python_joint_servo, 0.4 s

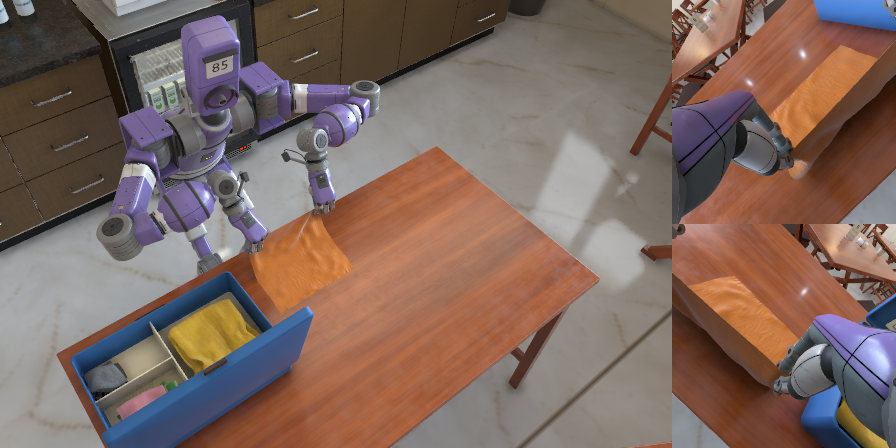R joints 122 46 -76 134 66 -91 72, 444 -83 111, -11 -2 -99, 97 23 -11, 0, tips 14 41 125, 23 50 126, 3 48 126, -13 47 122. L joints 126 60 -80 136 69 -82 63, 446 141 111, -10 2 -99, -96 25 10, 0, tips 13 -41 124, 22 -49 125, 4 -48 126, -13 -47 122. Torso joints 266. Base. Camera 1401 -590 1486, -49 41 -77, 61 79 3
right.servo_j([2.124, 0.809, -1.319, 2.347, 1.152, -1.590, 1.258])
right.gripper.move(0.000)
right.move_thumb(0.014, 0.041, 0.125)
right.move_index(0.023, 0.050, 0.126)
right.move_middle(0.003, 0.048, 0.126)
right.move_ring(-0.013, 0.047, 0.122)
left.servo_j([2.192, 1.043, -1.389, 2.379, 1.213, -1.439, 1.097])
left.gripper.move(0.000)
left.move_thumb(0.013, -0.041, 0.124)
left.move_index(0.022, -0.049, 0.125)
left.move_middle(0.004, -0.048, 0.126)
left.move_ring(-0.013, -0.047, 0.122)
torso.move(0.266)
base.move(0.000, 0.000, 0.000)

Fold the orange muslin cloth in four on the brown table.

right.servo_j([2.133, 0.804, -1.306, 2.283, 1.168, -1.577, 1.200])
right.move_thumb(0.016, 0.054, 0.120)
right.move_index(0.021, 0.041, 0.123)
right.move_middle(0.004, 0.043, 0.124)
right.move_ring(-0.013, 0.048, 0.122)
left.servo_j([2.201, 1.010, -1.379, 2.309, 1.230, -1.439, 1.057])
left.move_thumb(0.016, -0.055, 0.120)
left.move_index(0.020, -0.041, 0.122)
left.move_middle(0.005, -0.044, 0.124)
left.move_ring(-0.013, -0.048, 0.122)
